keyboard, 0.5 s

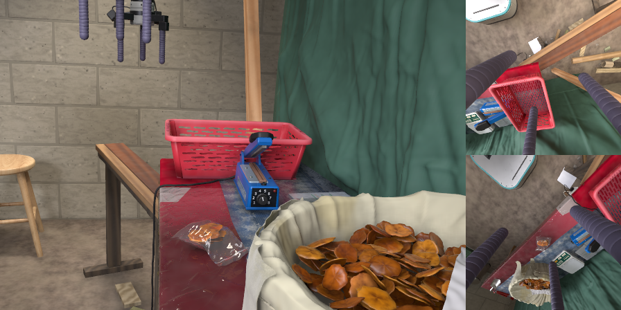R -225 16 952, 0 100 0, -15 0 99, 116. L -260 85 1397, 0 100 0, -15 0 99, 116. Camera 1113, 1 25 97, 100 -6 0

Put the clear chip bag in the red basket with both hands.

R> d25 f30 s19 e10 L> d7 f7 s31 q1 l2 x6
